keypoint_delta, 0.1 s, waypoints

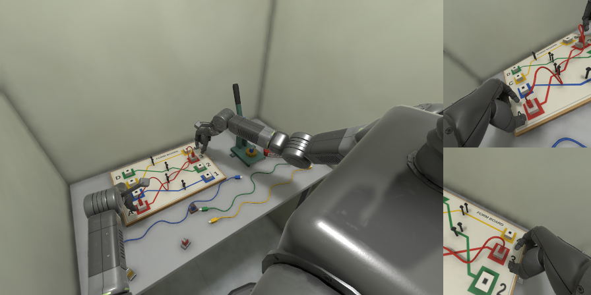R -92 606 738, -19 97 -17, -55 3 83, 16, tips 15 25 125, 15 69 126, 6 43 72, -10 40 62, -21 39 57. L -305 607 435, 12 98 18, 56 8 -83, 16, tips 16 -25 124, 15 -69 125, 6 -44 72, -10 -40 65, -22 -40 58. Base. Camera 674, 1 63 78, 100 -1 0

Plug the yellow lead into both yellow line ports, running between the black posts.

R532479502502501497497501505t500500500i499500500m500500501r500500502l500500502 L499484486503501495498500502t501500500i500501500m500500502r500500501l500500500 B500500500
